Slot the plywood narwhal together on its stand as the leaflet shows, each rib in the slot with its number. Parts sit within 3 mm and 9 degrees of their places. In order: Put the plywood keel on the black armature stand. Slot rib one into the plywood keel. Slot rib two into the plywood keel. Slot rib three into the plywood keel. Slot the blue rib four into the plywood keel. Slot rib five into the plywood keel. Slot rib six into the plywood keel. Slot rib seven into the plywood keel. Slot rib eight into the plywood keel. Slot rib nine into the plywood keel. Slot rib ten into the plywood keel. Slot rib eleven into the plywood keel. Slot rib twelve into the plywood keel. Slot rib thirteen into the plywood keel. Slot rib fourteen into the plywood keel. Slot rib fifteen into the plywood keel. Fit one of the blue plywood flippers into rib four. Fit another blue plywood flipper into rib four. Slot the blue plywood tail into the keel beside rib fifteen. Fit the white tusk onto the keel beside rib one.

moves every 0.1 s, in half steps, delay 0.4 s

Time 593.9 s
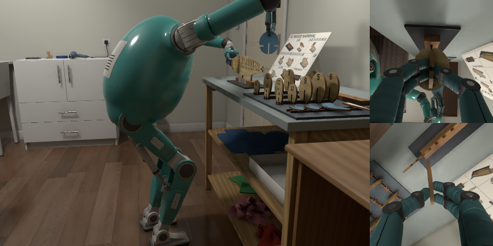C514 R598489642503600506544494590000t500492644i512508646m488509646e578459572 L574529725513546412599500514000t500509645i512492646m488492646e494490779

R464496600503466500500e492494595
R464496600501468502500e485494595
R465498598500470500500e478494595
R467502591502472499500
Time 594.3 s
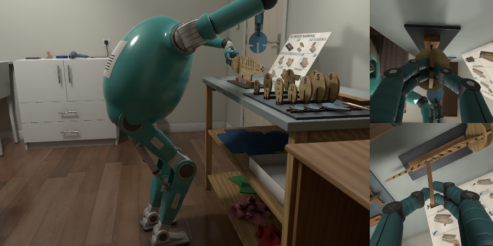C514 R589488667501600505517495598000t500492644i512508646m488509646e580457597 L574529725513546412599500514000t500509645i512492646m488492646e494490779

R472508580502478499500
R480510557502488499500
R489512533
R497506512
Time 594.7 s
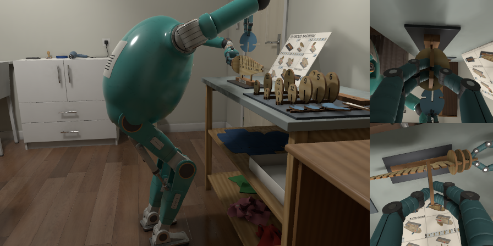C514 R581488689499600506493494600000t500492644i512508646m488509646e576456618 L574529725513546412599500514000t500509645i512492646m488492646e494490779

R498502504
hold
hold
hold
